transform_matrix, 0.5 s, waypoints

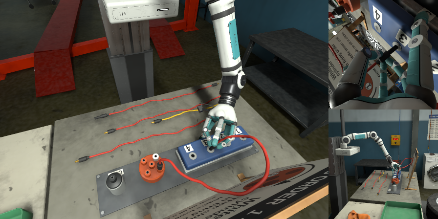R 731 127 121, 61 -56 -56, 60 79 -14, 15, tips 0 -15 146, 98 -32 141, 6 14 146, -8 13 145, -100 -32 140. Base. Camera 930 -163 637, -61 26 -75, 36 93 2
matrix: -0.522 0.596 0.609 0.731 0.253 0.791 -0.557 0.127 -0.814 -0.137 -0.564 0.121; gripper: 0.015; thumb: 0.000 -0.015 0.146; index: 0.098 -0.032 0.141; middle: 0.006 0.014 0.146; ring: -0.008 0.013 0.145; little: -0.100 -0.032 0.140
base: 0.000 0.000 0.000

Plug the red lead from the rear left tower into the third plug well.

matrix: -0.598 0.546 0.587 0.721 0.291 0.830 -0.475 0.128 -0.746 -0.113 -0.656 0.109; gripper: 0.000; thumb: 0.000 -0.005 0.140; index: 0.100 -0.032 0.140; middle: 0.004 0.004 0.141; ring: -0.004 0.007 0.141
